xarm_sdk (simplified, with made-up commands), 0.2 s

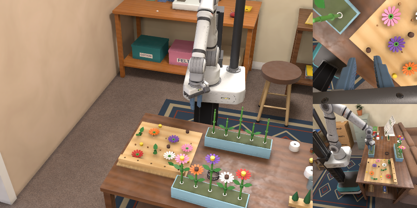R 467 -28 212, -1 0 -100, 66 -75 -1, 28. Base. Camera 1943 80 1279, -80 -16 -58, -18 98 -3
arm.set_servo_cartesian([467.3, -27.9, 212.0, -179.4, 0.3, 41.3])
arm.set_gripper_position(215)
base.move(0.0, 0.0, 0.0)

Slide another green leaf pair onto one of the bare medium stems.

arm.set_servo_cartesian([471.6, -79.7, 188.2, -179.5, 0.2, 31.8])
